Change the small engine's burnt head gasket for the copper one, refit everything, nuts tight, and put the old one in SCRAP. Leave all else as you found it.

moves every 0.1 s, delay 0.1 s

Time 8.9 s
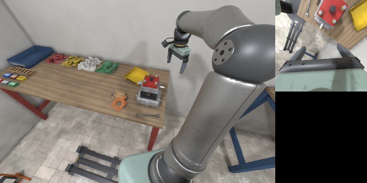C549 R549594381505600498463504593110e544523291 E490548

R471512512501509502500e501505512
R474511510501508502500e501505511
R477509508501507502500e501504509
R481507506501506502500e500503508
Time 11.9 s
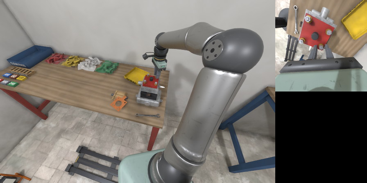C549 R528616387500600500475500597026e546528303 E490548

R500500500500500500474
hold
hold
hold
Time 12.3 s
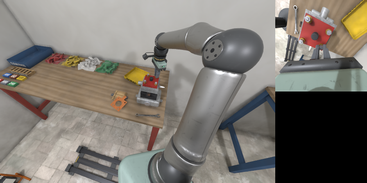C549 R528616387500600500475500597012e546528303 E490548

R500500499500498500500
R500500499500487500500
R500500499500473500500e509503501
R500500499500460500500
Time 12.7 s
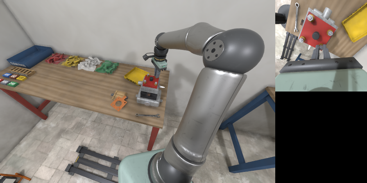C549 R528616387500600500461500592012e546528303 E490548

R500500499500451500500
R500500499499447500500e515505503
R500500499499447500500
R500500499500447500500e518507504
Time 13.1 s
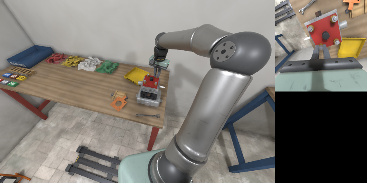C549 R528616387500600500409500542012e552530303 E490548

R500500499500447500500
R501500499500447500500
R501500499500448500500e519511505
R501500499499448500500
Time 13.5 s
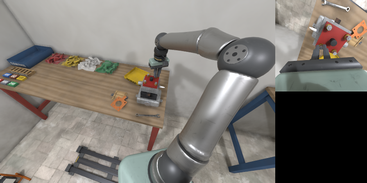C549 R528616387500600501407500464012e559533305 E490548

R501500499499447500500
R501500499500447500500e521514506
R501500499500448500500
R501500499500448500500
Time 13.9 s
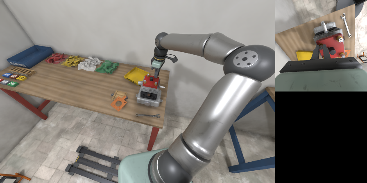C549 R527616387500600500471500404012e570541308 E490548

R501500499500447500500e520518508
R501500500500448500500
R501500500500448500500e518520509
R501500500500448500500
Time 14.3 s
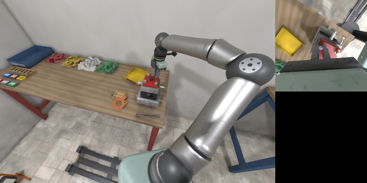C549 R528616387500600500549500413012e578549312 E490548

R501499500500448500500e516521509
R501499500500448500500
R501499500500449500500
R501499500500455500500e510518508
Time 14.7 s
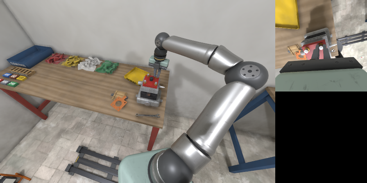C549 R528616387500600500597500474012e584557316 E490548

R501499500500464500510
R501499500500479500509
R500500500500492500500
hold
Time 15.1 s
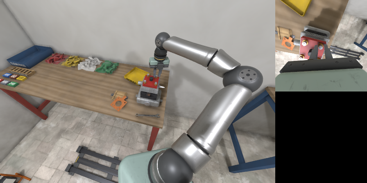C549 R528615387500600500600500509021e586561318 E490548

hold
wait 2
R500500500500516500500
R500500500500533500500e495489494
R500500500500544500500
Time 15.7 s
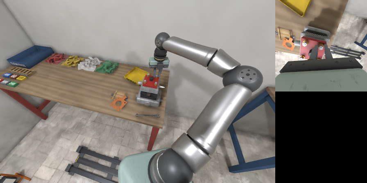C549 R528616387500600500600500500021e585560317 E490548

R500500500500551500500
R500499500500554500500e488479490
R500499500500555500500
R500500500500555500500e485480491
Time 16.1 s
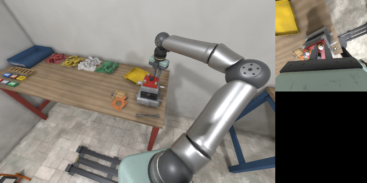C549 R528615387500600500566500424021e579550313 E490548

R499500500500555500500
R500500500500555500500
R500500500500555500500e481483491
R500500500500555500500
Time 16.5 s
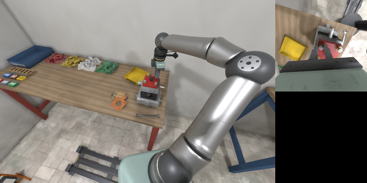C549 R528616387500600500497500400021e573543309 E490548

R500500500500555500500e480485493
R499499500500555500500
R500500500500555500500e481487494
R500500500500555500500
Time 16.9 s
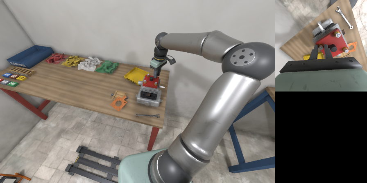C549 R527615387500600500423500437021e564536306 E490548

R500500500500555500500
R500500500500555500500e483492496
R500499500500555500500
R500500500500555500500
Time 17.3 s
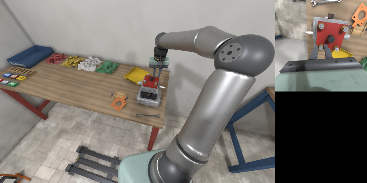C549 R528616387500600500404500527021e553531304 E490548

R499500500500555500500e486495498
R500500500500555500500
R501500500500555500500
R499500500500555500500
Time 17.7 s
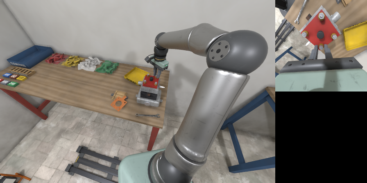C549 R527616387500600500448500585021e548529303 E490548

R500500500500554500500e491497498
R500499500500547500500
R500500500500537500479
R499500500500521500500
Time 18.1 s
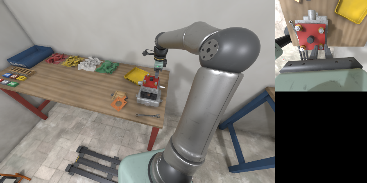C549 R528615387500600500525500597021e543528303 E490548

hold
hold
R500500499500497500500
R500500499500484500500
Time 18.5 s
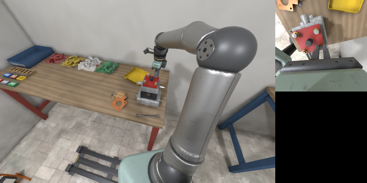C549 R527615387500600500542500591012e542527302 E490548

R500500499500469500500
R500500499500457500500e511503501
R500500499500448500500
R500500500500445500500
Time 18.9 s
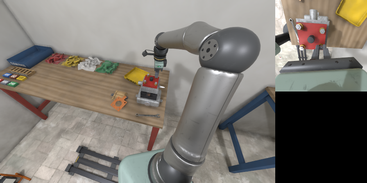C549 R527615387500600500501500600012e545528302 E490548

R500500500500445500500
R500500500500445500500e516505503
R500500500500445500500
R500500500500445500500
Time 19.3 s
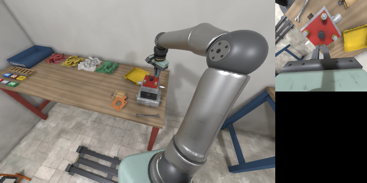C549 R527615387500600500419500559012e552530303 E490548

R500500500500445500500e518508504
R500500500500445500500
R500500500500445500500
R500500500500445500500e520512506
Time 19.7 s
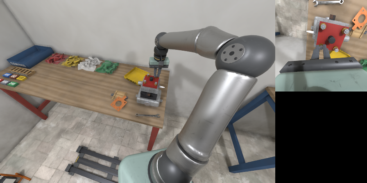C549 R527615387500600500402500478012e560534305 E490548

R499500500500445500500
R499500500500445500500
R499500500500445500500e522516508
R499500500500445500500
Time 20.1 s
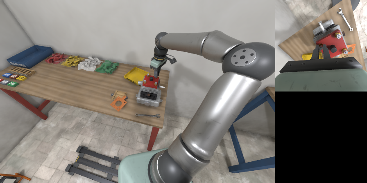C549 R528615387500600500452501412012e569540308 E490548

R499500500500444501500
R499500500500445500500e520520509
R499500500500445500500
R499500499500445500500
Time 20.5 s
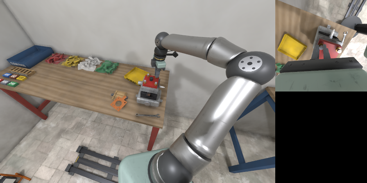C549 R528615387500600501535500406012e577548311 E490548

R499500499499445500500e517521510
R499500499499445500500
R499500499499446501500
R499500499500453501500e511520508
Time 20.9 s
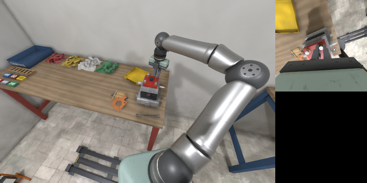C549 R527615387501600500593500464012e584557316 E490548

R499500499500463500510
R500500499500479500509
hold
hold
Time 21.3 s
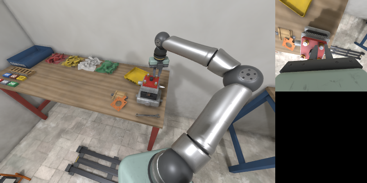C549 R528615387500600501600500509021e586561317 E490548

hold
hold
R500500500500515500500
R500500500500532500500e495490496
R500500500500544500500
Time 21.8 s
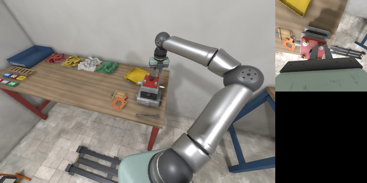C549 R527615387500600500600500499021e585560317 E490548

R500500500499551501500
R499500500500554500500
R500500500500555500500e485480491
R500500500500555500500
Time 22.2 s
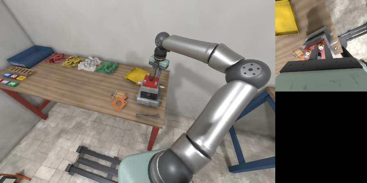C549 R527615387500600500573500431021e580551313 E490548

R500500500500555500500
R499499500500555500500e483482492
R500499500500555500500
R501500500500555500500
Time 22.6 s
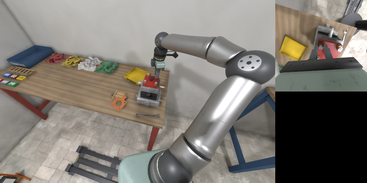C549 R527615387500600500486500401021e571541309 E490548

R499500500500555500500e480485493
R500500500500555500500
R501500500500555500500
R500499500500555500500e482490495
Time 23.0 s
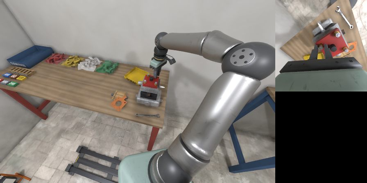C549 R527615387500600500416500446021e561534305 E490548

R500500500500555500500
R500500500500555500500
R499500500500555500500e484493497
R500500500500554500500
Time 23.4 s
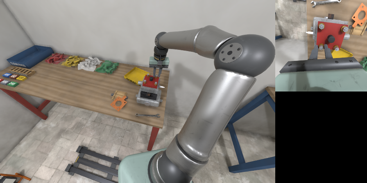C549 R527615387500600500401500517021e555531304 E490548

R501500500500554500500
R499499500500555500500
R500500500500555500500e489496499
R500500500500555500500
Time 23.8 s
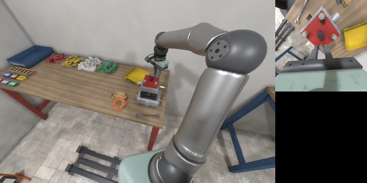C549 R527615387500600500447500585021e548529303 E490548

R500500500500554500500
R500500500500547500500
R500500500500537500479
R500500500500521500500
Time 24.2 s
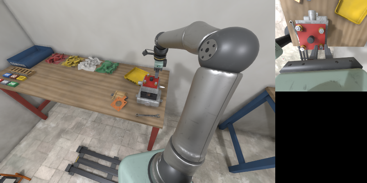C549 R527615387500600500531500595020e542527302 E490548

hold
hold
R500500500500497500500
R500500500500484500500e507502500
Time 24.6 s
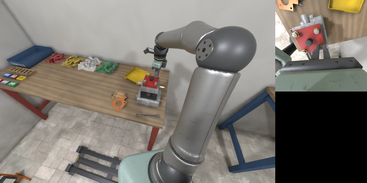C549 R527615387500600500541500591012e542527302 E490548

R500500500500469500500
R500500500500457500500
R500500499500449500500
R500500499500446501500e514503502
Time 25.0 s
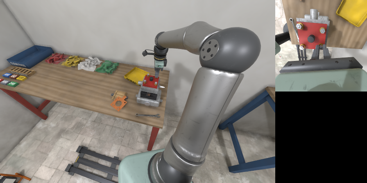C549 R527615387500600500490500599012e545528303 E490548

R500500499500445501500
R500500499500445500500
R500500499500445500500e516506503
R500500499500445500500
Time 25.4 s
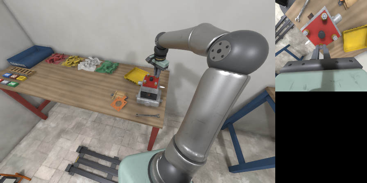C549 R528615387500600500419500558012e552530303 E490548

R500500499499445500500
R500500499499445500500e519510505
R500500499500445500500
R500500499500445500500
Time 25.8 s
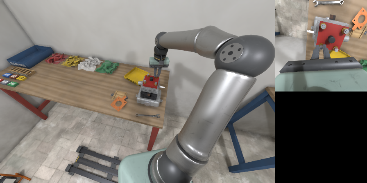C549 R528615387500600500401500488012e558533305 E490548

R500500499500445500500e521513507
R500500499499445500500
R500500499499445501500
R500500499500445501500e522517508
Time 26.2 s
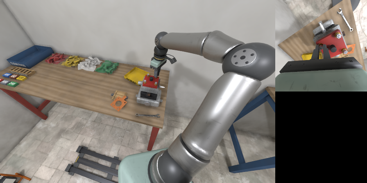C549 R527615387500600500453500412012e569539308 E490548

R500500499500445500500
R500500499500445500500
R500500499500445500500e519521510
R500500499500445500500
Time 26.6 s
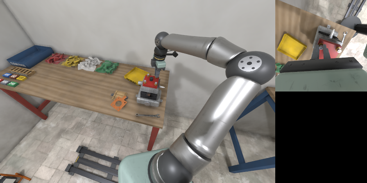C549 R528615387500600500536500407012e578548312 E490548

R500500499499445501500
R500500499499445501500e515523511
R500500499500446500500
R500500499500453500500
